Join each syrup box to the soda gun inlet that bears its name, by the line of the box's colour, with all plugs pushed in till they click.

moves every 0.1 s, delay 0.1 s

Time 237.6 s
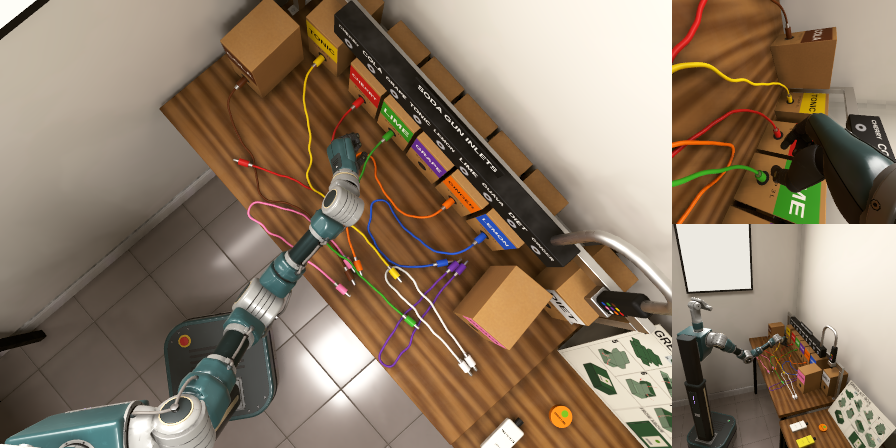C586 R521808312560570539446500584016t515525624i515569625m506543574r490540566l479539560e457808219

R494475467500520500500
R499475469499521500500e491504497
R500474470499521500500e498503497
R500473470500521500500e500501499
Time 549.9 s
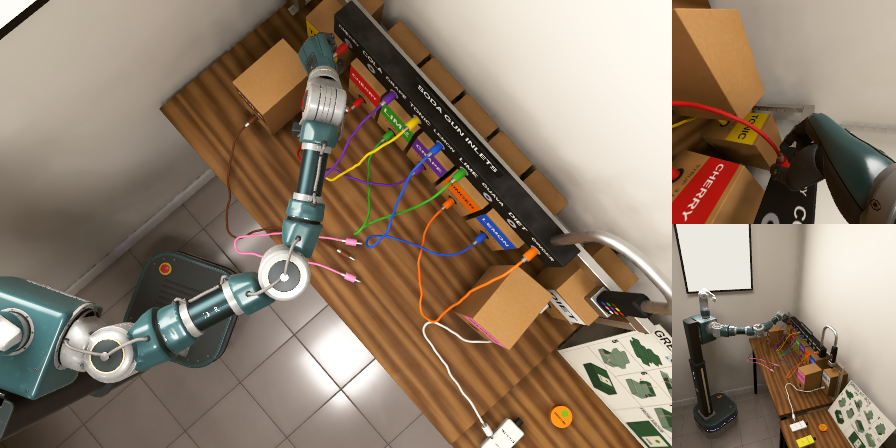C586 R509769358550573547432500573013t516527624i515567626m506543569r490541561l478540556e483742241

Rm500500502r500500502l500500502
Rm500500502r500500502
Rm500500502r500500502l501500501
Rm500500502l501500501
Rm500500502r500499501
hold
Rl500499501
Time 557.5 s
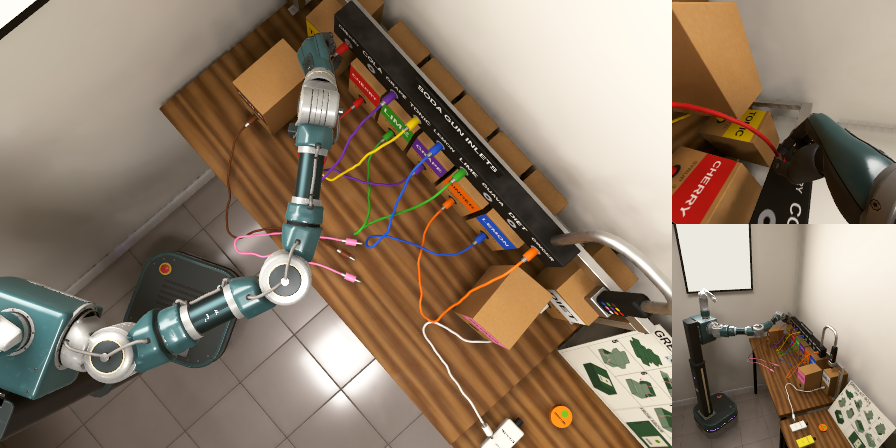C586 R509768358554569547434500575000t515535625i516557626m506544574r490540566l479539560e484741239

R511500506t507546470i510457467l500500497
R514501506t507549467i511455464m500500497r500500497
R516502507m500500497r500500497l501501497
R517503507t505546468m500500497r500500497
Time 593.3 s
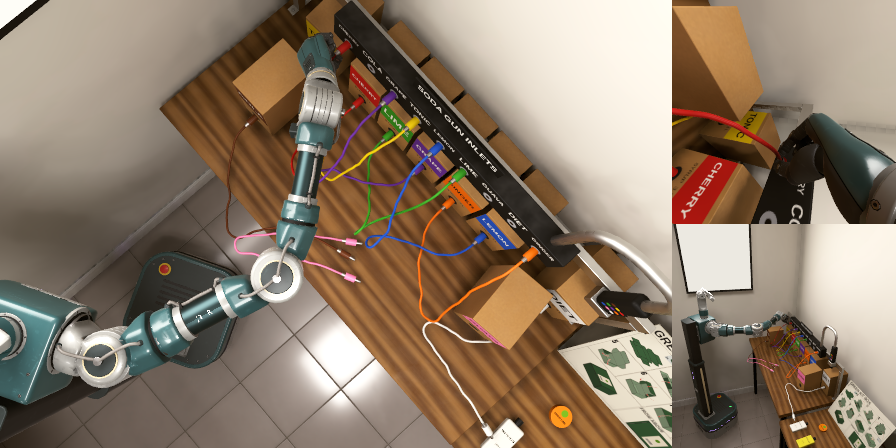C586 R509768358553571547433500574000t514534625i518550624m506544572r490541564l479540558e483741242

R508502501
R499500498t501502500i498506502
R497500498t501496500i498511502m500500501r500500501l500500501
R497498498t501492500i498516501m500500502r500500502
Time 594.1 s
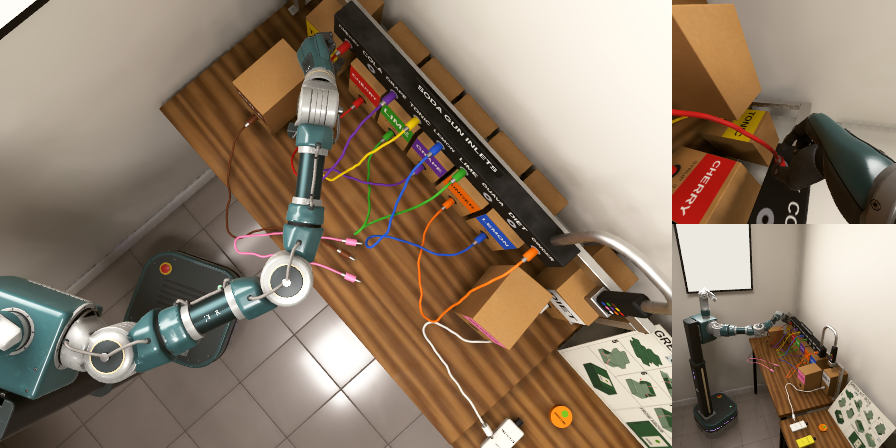C586 R508766357554570547435500576014t515527625i515567626m506544574r490541566l479540559e485739238

R482476499
R486484500
R492493500
R495496500e498497502
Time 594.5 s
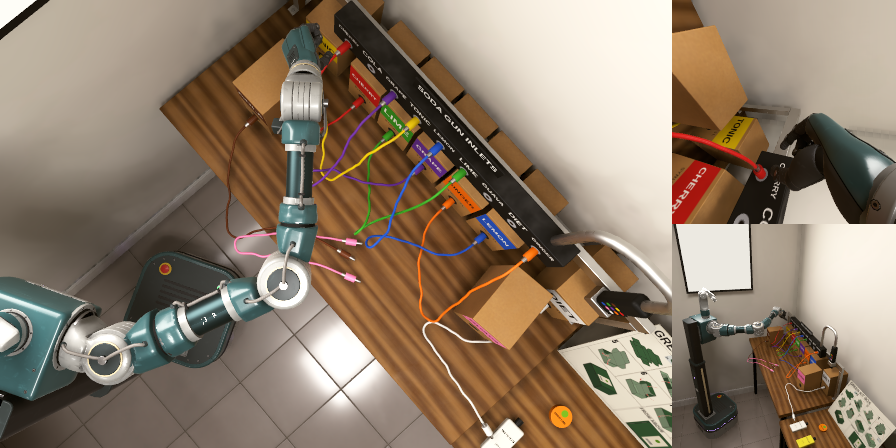C586 R502756357554569547435500576015t515526625i515568626m506544574r490541566l479540559e484736238

Re499497501
hold
hold
hold
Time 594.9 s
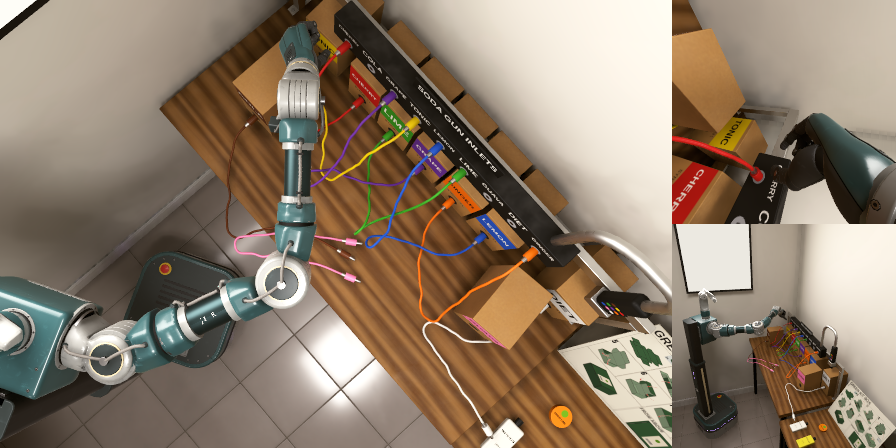C586 R501755357554569547435500576015t515526625i515568626m506544574r490541566l479540559e484734238

hold
hold
R495494488500504500500t500501500i500499500
R492488475500508500500
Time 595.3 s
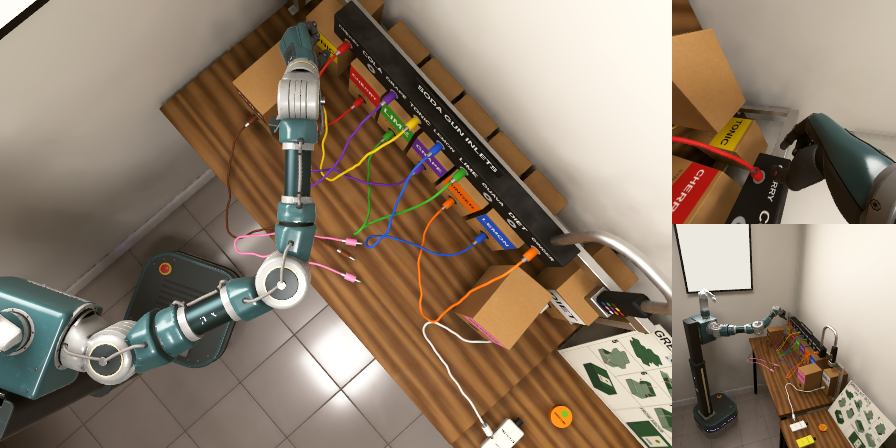C586 R501756357554570547435500576015t515526625i515568626m506544574r490541566l479540559e484734238

R489484459500512500500
R489486448500515500500
R490494443500518500500
R493503443499520500500
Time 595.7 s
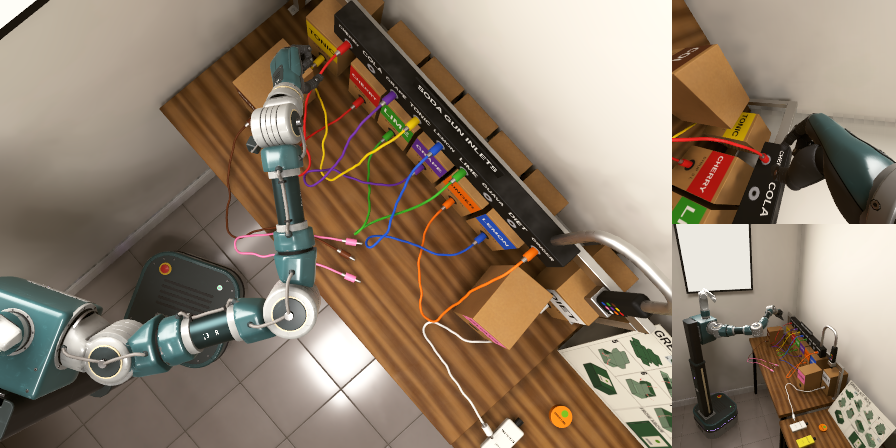C586 R497750337563569535452499588014t515526625i515567626m506544574r490541566l479540559e489732221

R496513444499520500500
R498518445499520500500e505507462
R499522445499520500500e503506464
R499521446499520500500
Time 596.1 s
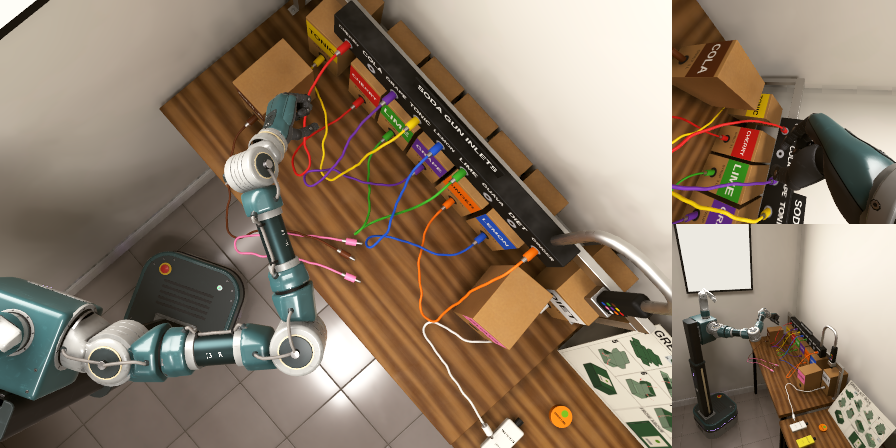C586 R496755317570569519474500597014t515526625i515567626m506544574r490541566l479540559e491734209

R500522446499519500500
R500523446499519500500
R502526447499519501500
R503530449499519501500
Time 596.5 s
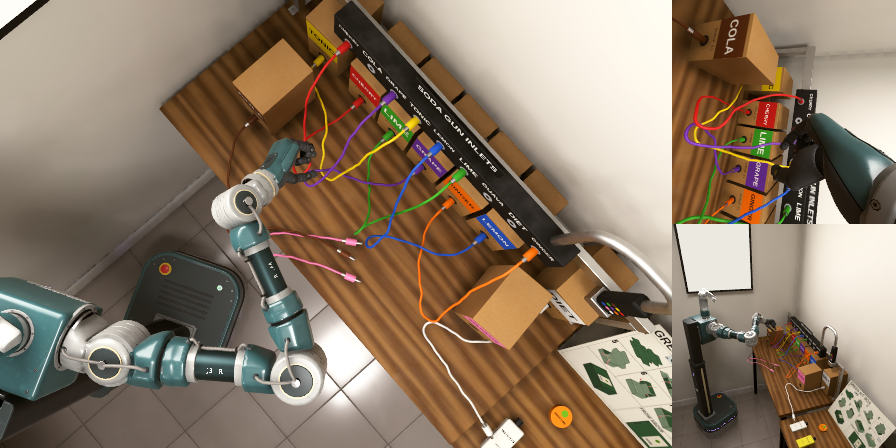C586 R497766292572569498503499600014t515526625i515567626m506544574r490541566l479540559e491739193

R506535453499517500500
R507539457499515500500
R509543461499513500500
R510545464500512500500
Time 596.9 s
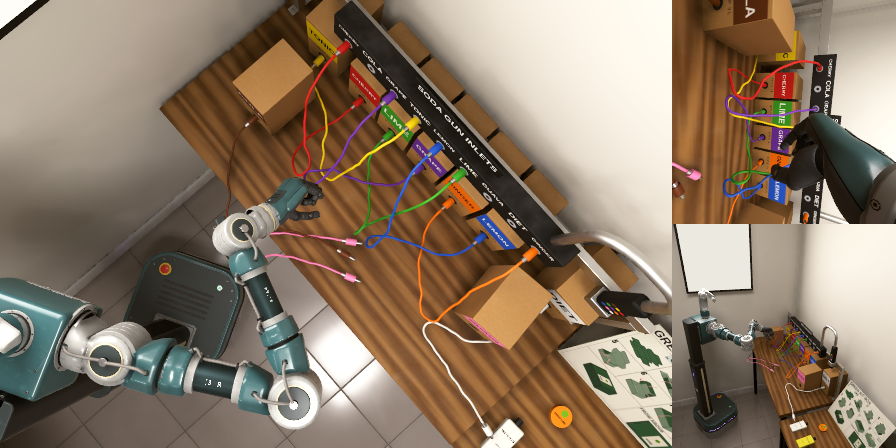C586 R499779275570570484523500597014t515526625i515567626m506544574r490541566l479540559e489742184

R511548467500511500500
R511549469501510499500
R511551472502509499500
R512552475504507498500
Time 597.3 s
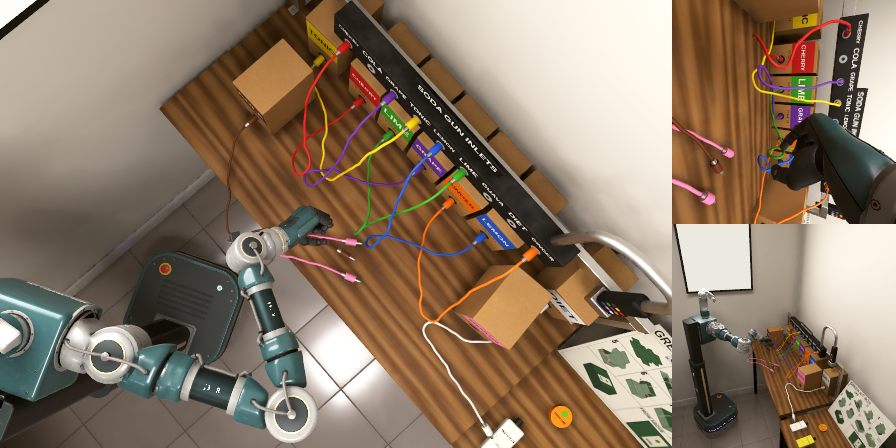C586 R504798262567569474537499593014t515526625i515567626m506544574r490541566l479540559e487743176

R512553481506505497500
R511550485507503497500
R507540491506501497500
R505528494505500498500
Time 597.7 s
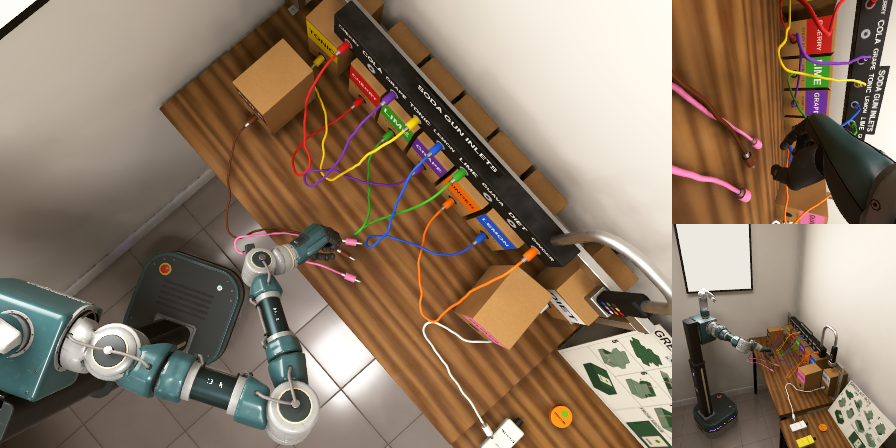C586 R509819254568569475542490590014t515526625i515567626m506544574r490541566l479540559e487744176

R502514498
R500505499
hold
hold
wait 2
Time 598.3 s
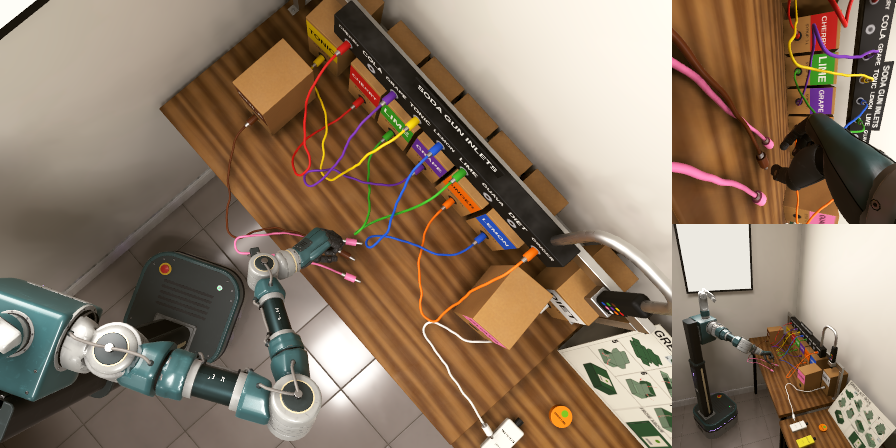C586 R510825254569569478542487590014t515526625i515567626m506544574r490541566l479540559e488745178

hold
hold
hold
R499500500
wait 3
R505508496499502500500
R511517493498503501500
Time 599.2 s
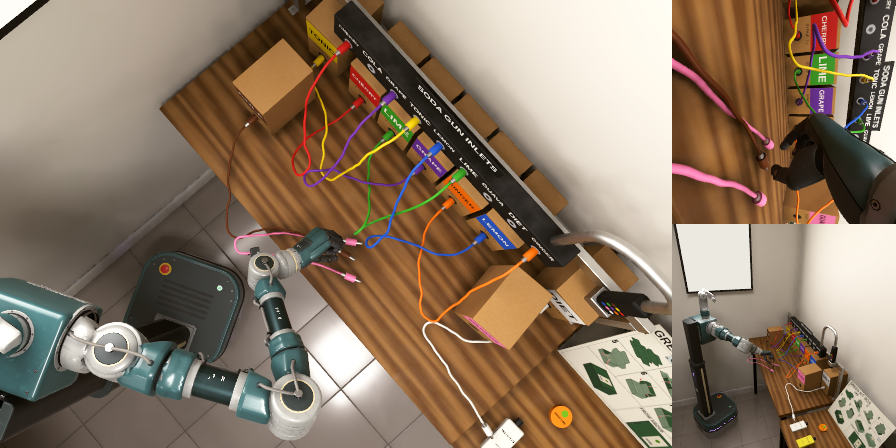C586 R510825254569569478542487590014t515526625i515567626m506544574r490541566l479540559e488745178

R511522493498503501500
R506520496
R501512498
hold
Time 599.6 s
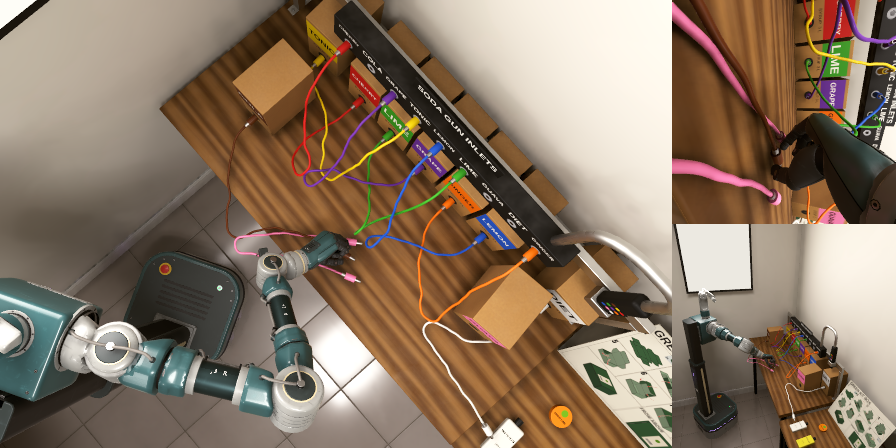C586 R515833252567569474545489589014t515526625i515567626m506544574r490541566l479540559e489747181

R499500499
hold
Rt501499500
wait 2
Rt501505500i500494500
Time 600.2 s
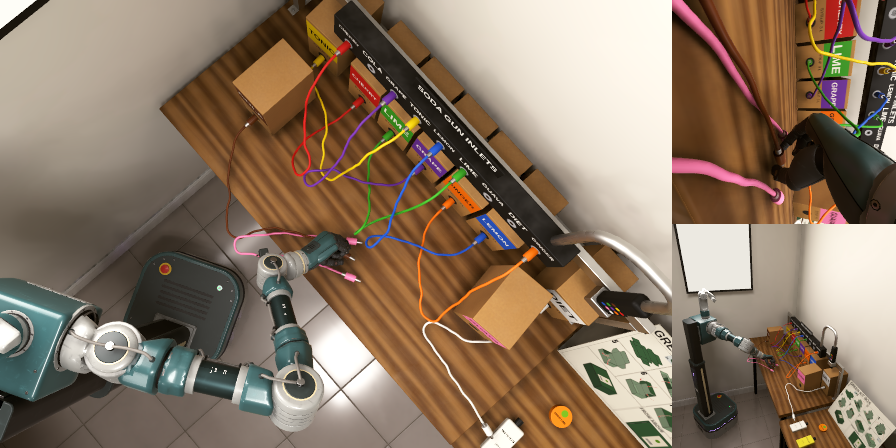C586 R514834251567569474545489589014t514527624i515567626m506544574r490541566l479540559e489747182

hold
Rt501505500i500494500
Rt501505500i501494500
Rt501505500i500498500
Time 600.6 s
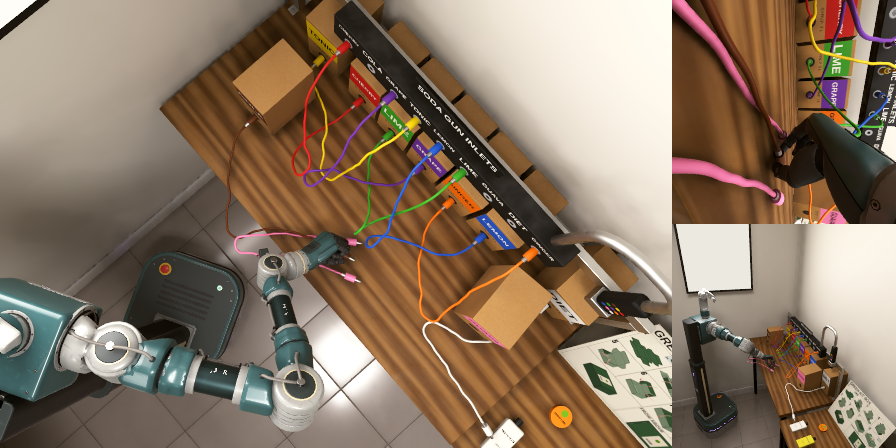C586 R515834251567569474545489589007t514531625i515562626m506544574r490541566l479540559e489747182

Rt501507498i501492497
Rt502519493i503480492m500500497r500500498l500500498
Rt503521492i504478491r500500497
Rt502516494i503484494m500500497l501500497
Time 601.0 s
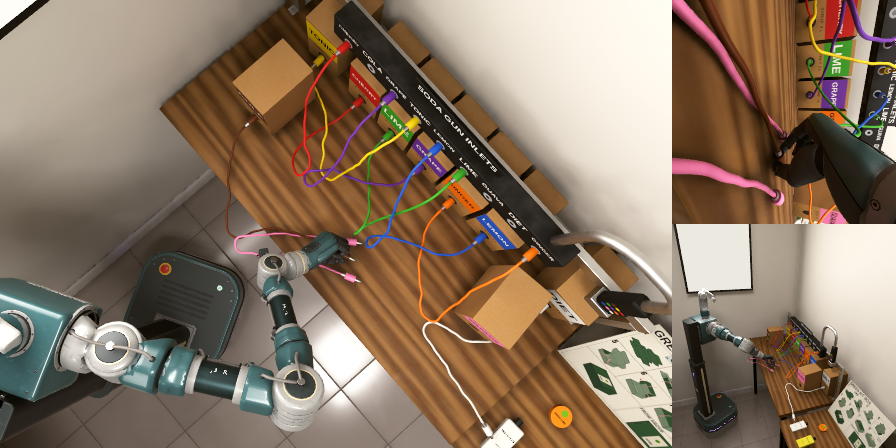C586 R515834251567569474545489589004t514532624i516560625m506544573r490541565l478540558e489747182

Rm500500497r500500497
R498493500499500500500m500500497r500500497l501501498
R498480500m500500497l500500498
R497464502498500501500m500500497r500500497l500500498
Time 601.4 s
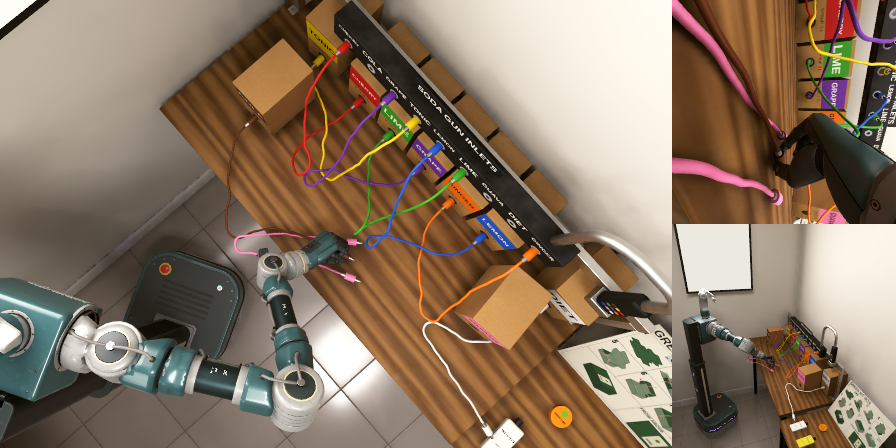C586 R514831252567569473545490589004t514532624i516559625m506544569r490541561l479540555e488746180

R495450505497500502500
R493442509495499502500m500500497r500501497l500501498
R493441513495498502500
R493443519495496502500m500500497r500501498l500501498
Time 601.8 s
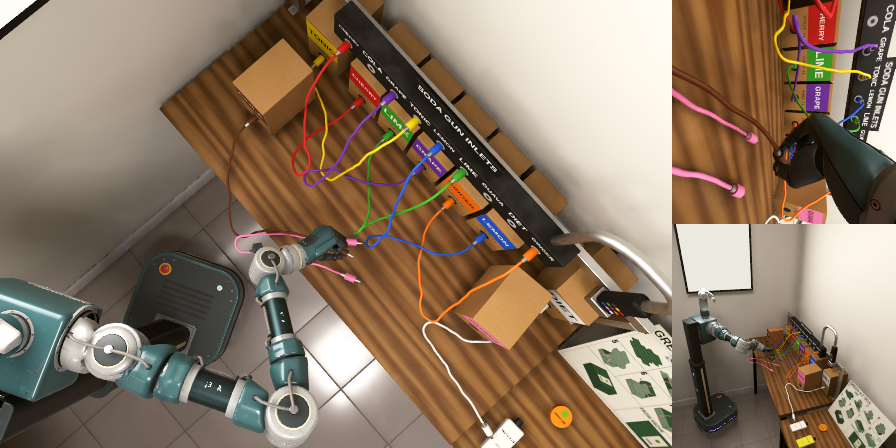C586 R513812254566569470545496589004t514532624i516559625m507544566r490541558l478541553e486743174

R494446525497493502500t503518494i503482493r500501498
R493449531498489501500t503521492i503479491m500501498l500501499
R494452535499487500500t504525491i504475489r499501499
R494453537500486500500t504528489i505473487r499501499
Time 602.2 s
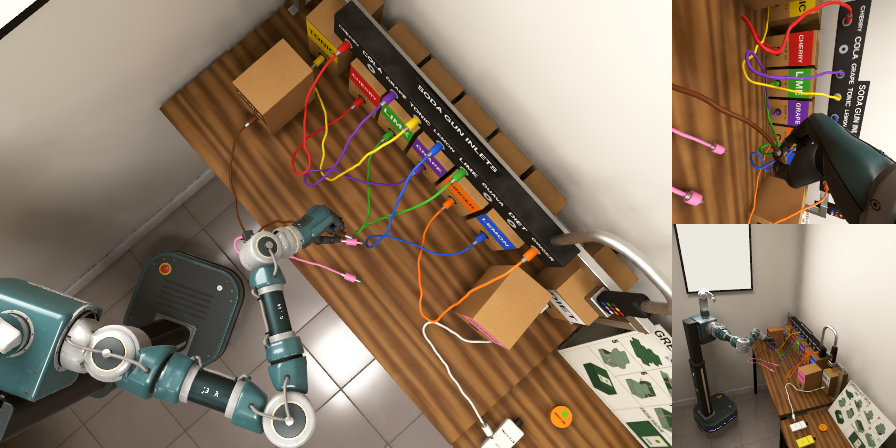C586 R511791265567570475534500594004t514533624i516559625m507545563r490542556l478542551e486742174

R494454538500486500500t505531487i506470485
R494455539500485500500t505534484i507467482
R494457540500484499500
R496461542501483499500
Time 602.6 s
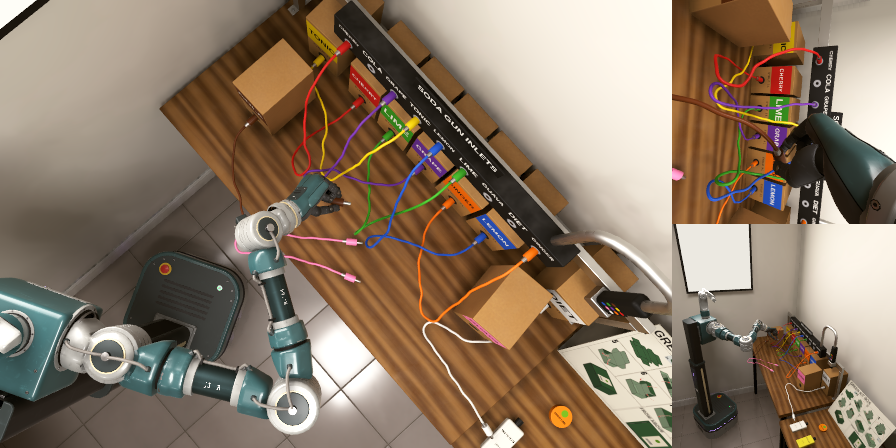C586 R509771284571569491512501599004t514533624i516559625m507545563r489543556l478542551e489742184

R498467546501482500500
R501476549501480500500
R503485550501479500500
R504492548500479500500
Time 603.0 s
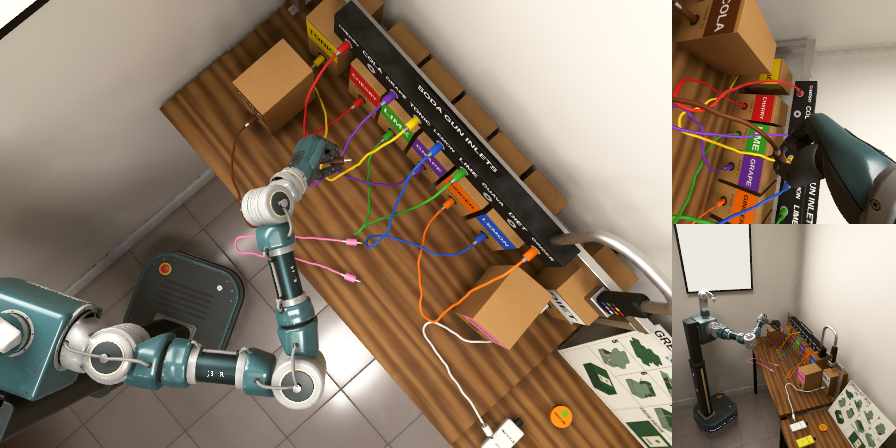C586 R510761301572569508489500599004t514533624i516559625m507545563r489543556l478542551e491741193

R505495548500479500500
R505497549501479499500
R505498549501479499500
R505497548501479500500
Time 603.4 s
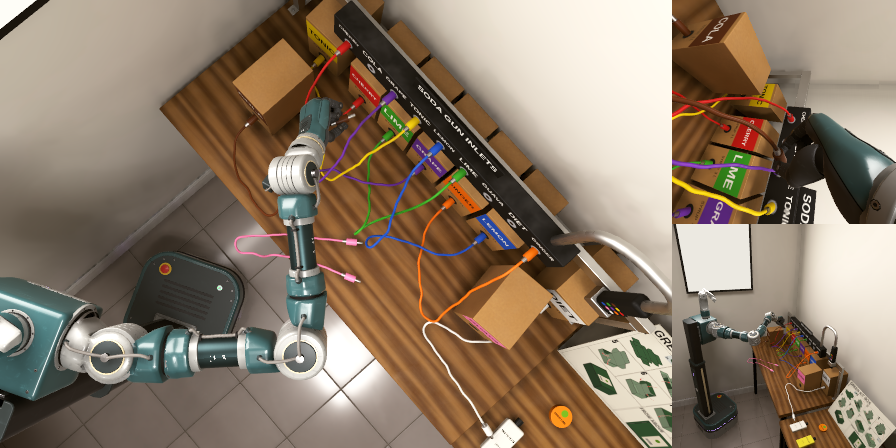C586 R513760325565570530458501591004t514533624i516559625m507545563r489543556l478542551e492742210

R505496546501480500500
R504496539501482500500
R502497529501487499500
R501498517501492499500
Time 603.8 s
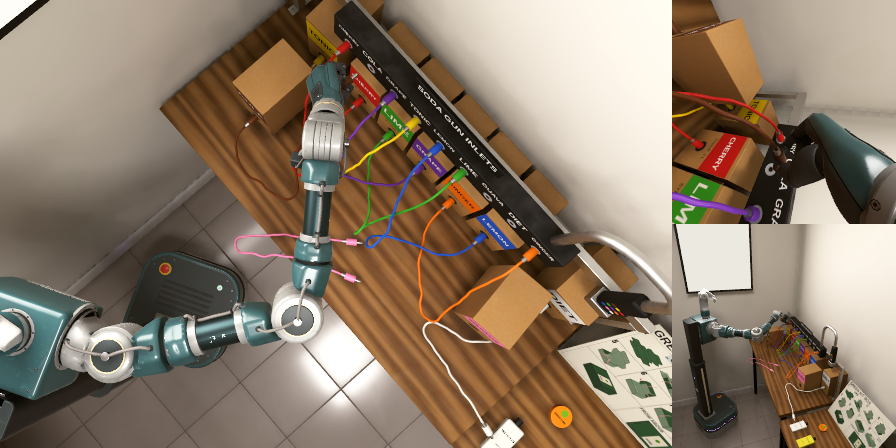C586 R515759341556570544439500579004t514533624i516559625m507545563r489543556l478542551e490742222

R500499507500496499500
Rt505527489i505473487m500500499l500500499
Rt504519493i504480492r500501499
Rt503515495i502484494
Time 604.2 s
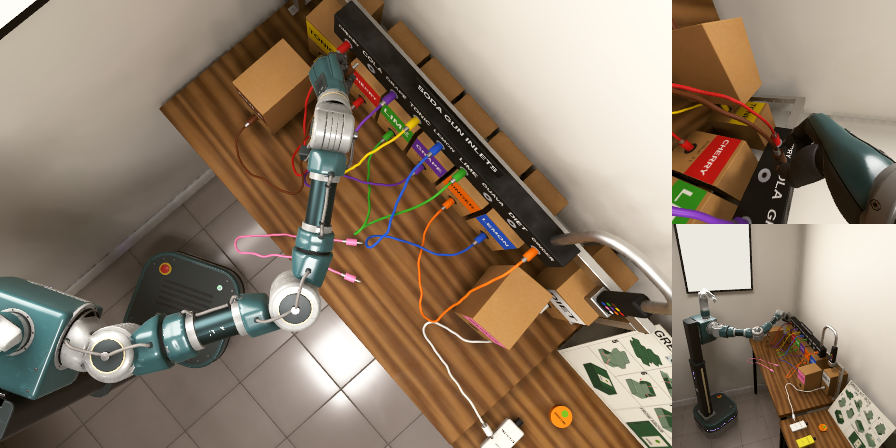C586 R515759344555569547435500576004t515533624i517559625m507545562r489543555l478542550e488742228

Ri501484494
hold
hold
hold
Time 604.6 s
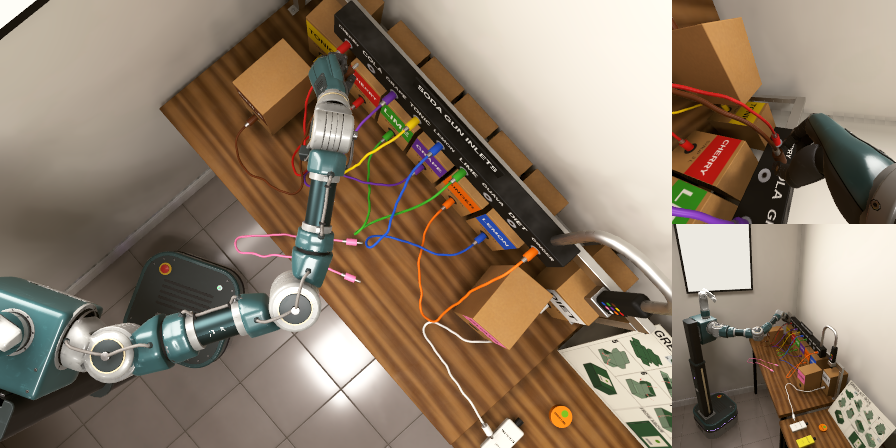C586 R515759344555569547435500576005t515532624i516559625m507545562r490543555l478542550e488742228

hold
R497499499
hold
hold
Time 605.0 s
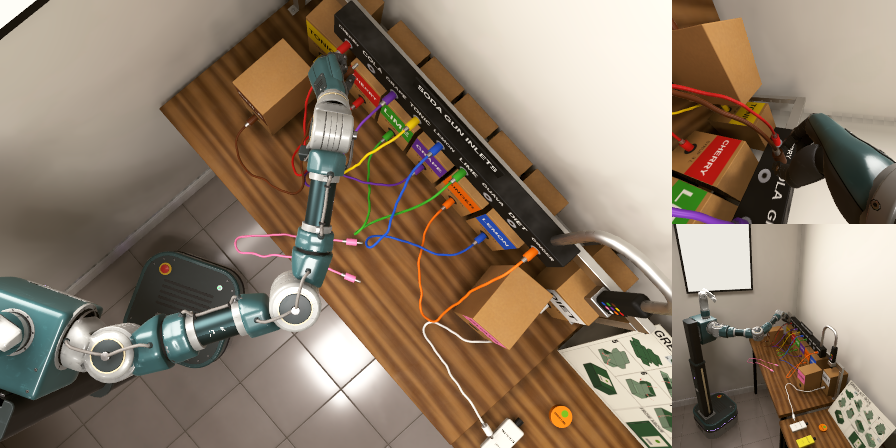C586 R515759344555569547435500576005t515532624i516559625m507545562r490543555l478542550e488742228

hold
R499500499
R504505499498500502500
R509510499497500504500
R513515500496499506500
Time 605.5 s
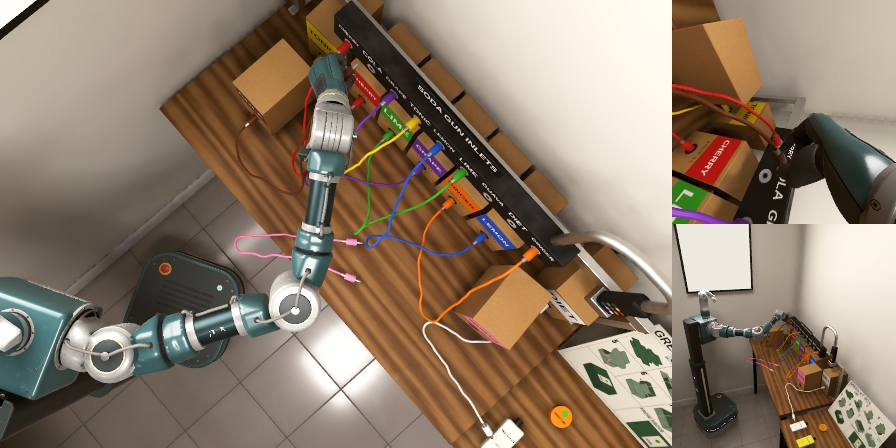C586 R516761344553571546435500576005t515532624i516559625m507545562r490543555l478542550e488743229

R514517500495499506500
R512514502496500504500
R509509504497500502500
R506504505
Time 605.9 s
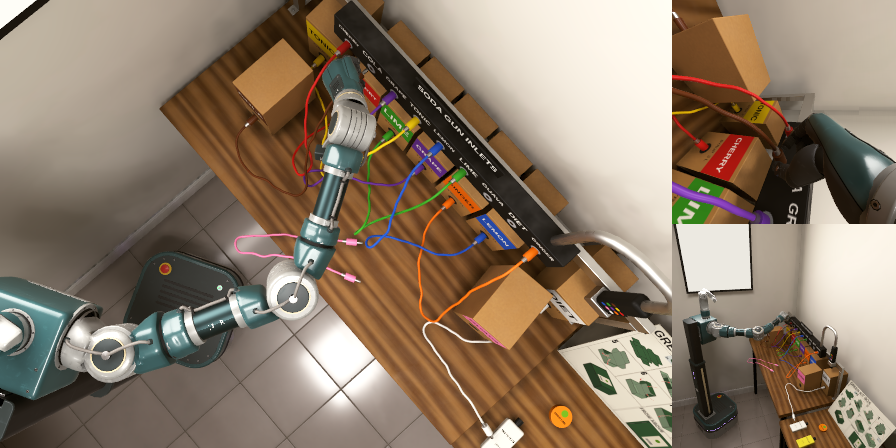C586 R522767345548577542434500575005t515532624i516559625m507545562r490543555l478542550e486744235

R505501505
R504498503
R503497502
R503498502t502520493i504481492m500500501r500500501l501500501
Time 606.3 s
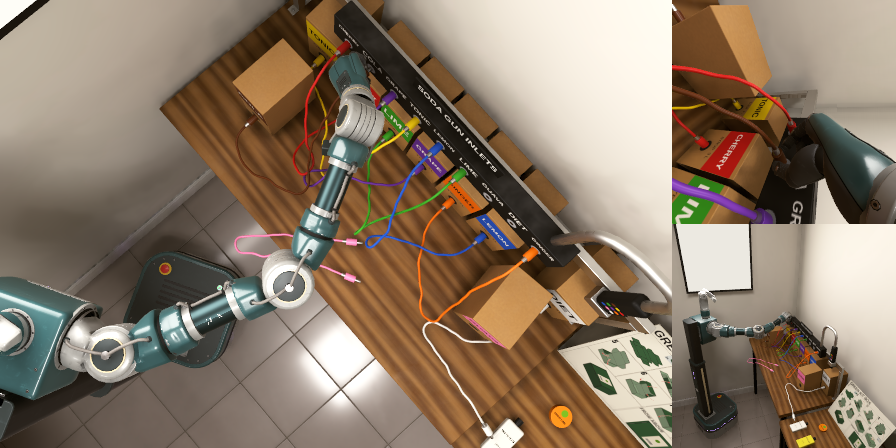C586 R524768346547578541434500575005t516532624i516559625m507545562r490543555l478542550e485743238

R504500503t502523491i504477490
R504501503t501527489i504474488
R502501503t502530487i502471486
Rt503532485i503468483
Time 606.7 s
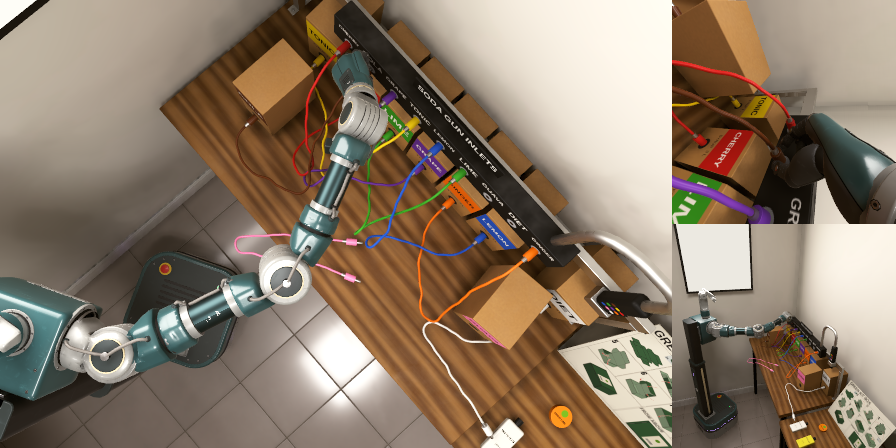C586 R525768347547578541434500575004t517533624i520559625m507545563r490543556l478542551e484743240

R502500501t503534484i505467482
hold
R502499500
hold
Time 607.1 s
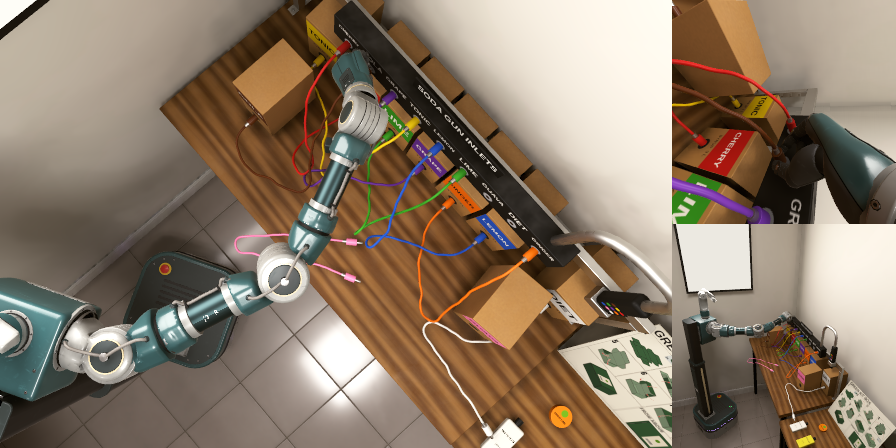C586 R525768347547578541434501575004t516533624i516559625m507545563r490543556l478542551e483743241

hold
R500499499t501518494i503482493
R497499498t499500500i500499500
R497499497t500499500i500501500
R495499496t500499500i499501500
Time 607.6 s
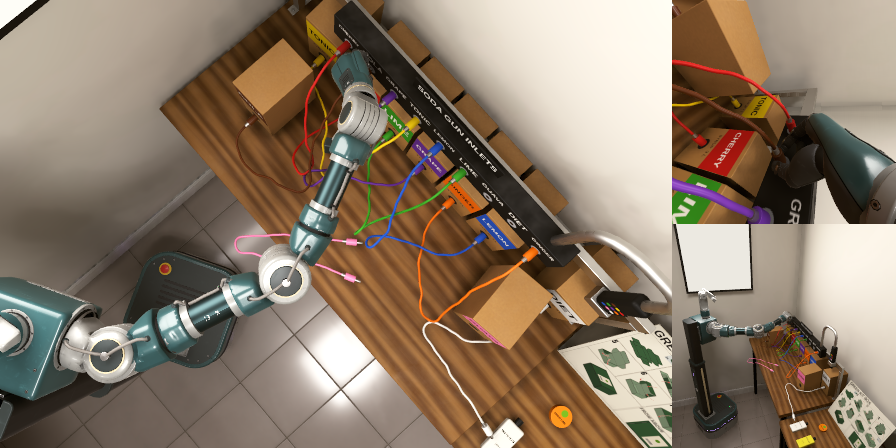C586 R525768347548578541434500575007t516531624i516561626m507545563r490543556l478542551e484743240

R489500490t501499500i500502500
R483501485t501498500i500502500
R486500487t501498499i500503499
R493499493m500500501r500499501l500500501
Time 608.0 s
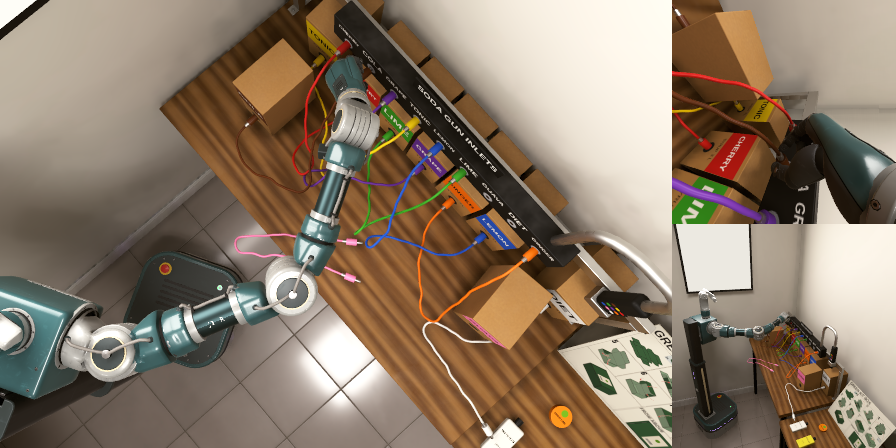C586 R521769343548577541434500575010t517529624i516563625m507545563r490543556l478542551e487745232

Rt499499500i499502500m500499505r500498503l501498503
R497500500m500500506r500497504l501497504
Rr500498506l500499504
Rt499500500m499501504r500500504l500499502
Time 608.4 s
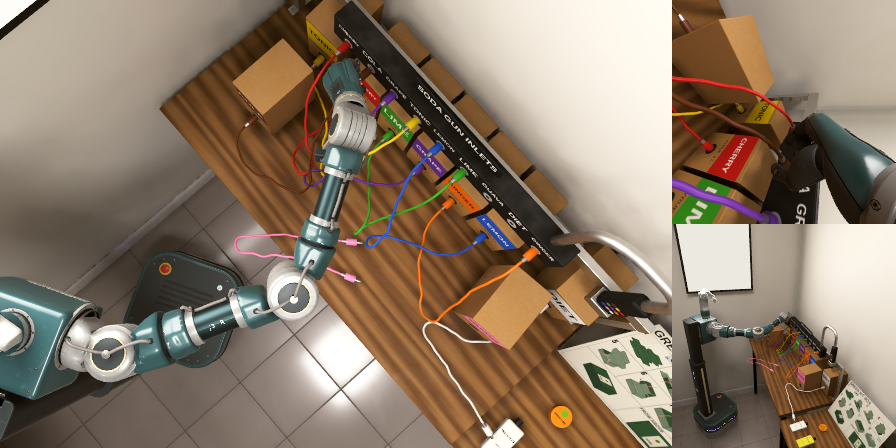C586 R521769343548578541434500575012t516528624i515565625m507544568r490541560l479540554e487745232

Rr500500504l500500502
hold
Rm500500502r500500502l501500502
Rr500500502
Rm500500502l500500502
R498499499503500498500t500504500i500495500m500499503l500500502
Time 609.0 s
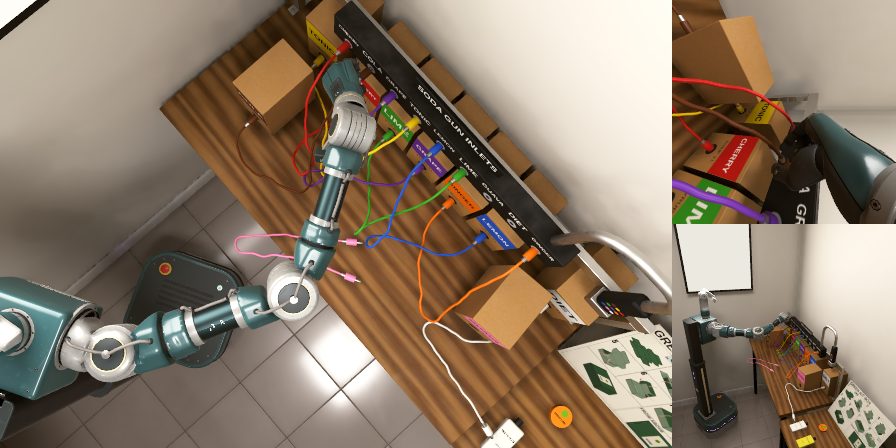C586 R521769343548578541434500575012t515528624i515565625m506545572r490540565l479539558e487745232

R498500499507500493500m500499502
R498500498508500491500i501495500
R498499498t500503500i501496500
Rt499503500i500497500
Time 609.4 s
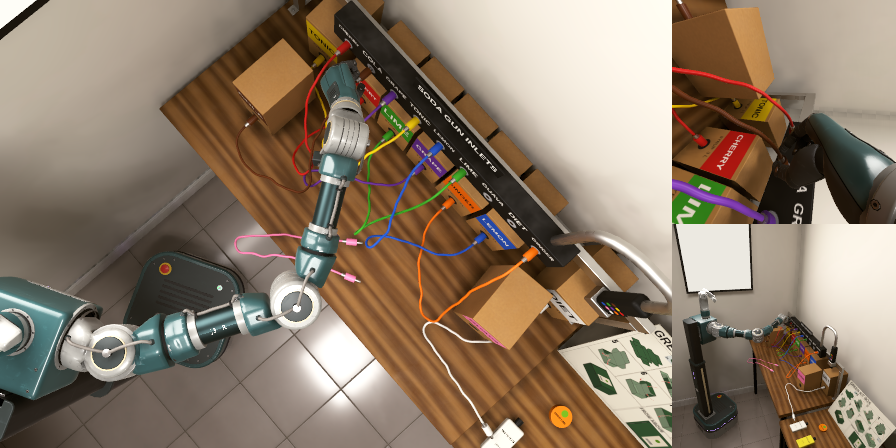C586 R521768343554570547434500575005t515532624i516560626m506544574r490540566l478539560e488747228

hold
Rt500502500i500496499
Rt502513496i503485495m500500498r500500498l501500498
Rt503522491i505476489m500500497r500500497
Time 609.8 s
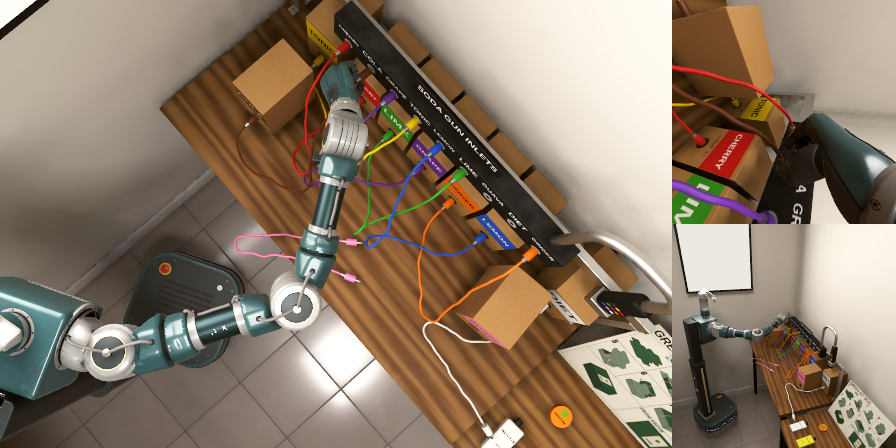C586 R521769343554570547434500575001t515534624i516557625m506544574r490540566l478539560e488747227

Rt503522491m500500497l501500497
R498499499t502519492i503480491m500500497r500500497
R499498500t502518493i503482492m500500497r500500497l501500498
R500499501t502516494i503483493m500500497r500500497l500500498
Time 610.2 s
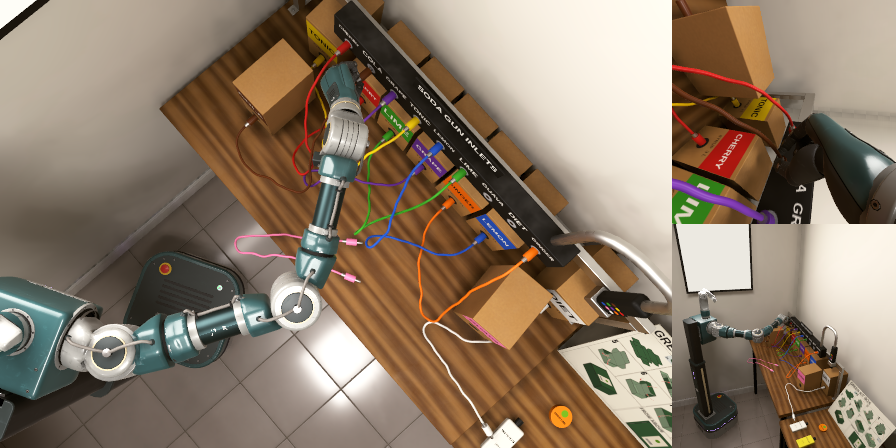C586 R521769343554570547434500575000t516537623i519555625m506544570r490540562l479539556e488747227

R501499501t501511496i500487495m500500497r500500497l500500498e499497505
R502499501m500500497l500500498
R503500501t500511497m500500497r500501497l500501498
Rt500510497i500488495m500500497l500501498
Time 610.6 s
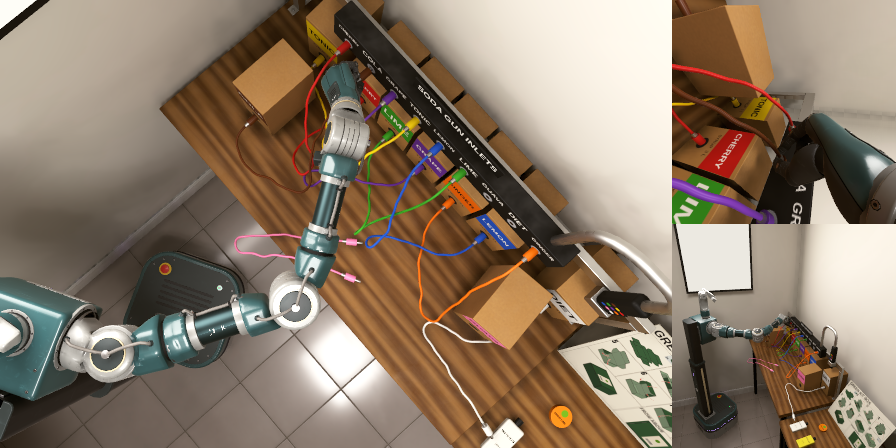C586 R521768343554570547434500575000t516536623i518556625m506544566r490540559l479540554e488746228

R503500501t500512496i501487495m500500497r500501498l500501498
hold
Rt500512496m500501499r500501499l500501499
hold
R503499501t500513496i502486495r499501499
R505499503r499501499
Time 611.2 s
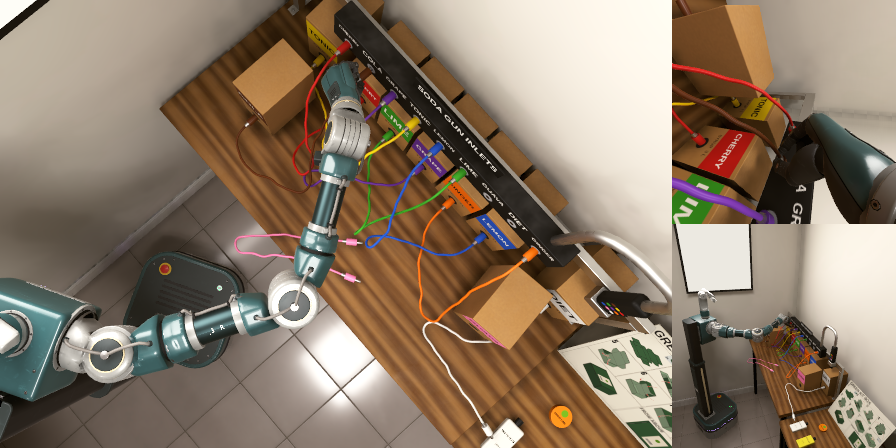C586 R521769344554570547434500575000t517536624i517555625m506545563r490542557l478541551e488746229

R507499504
R508499505t499512496r500501499
R508499504t499510497i500488496
R509500504501501499500t498509497i500490496
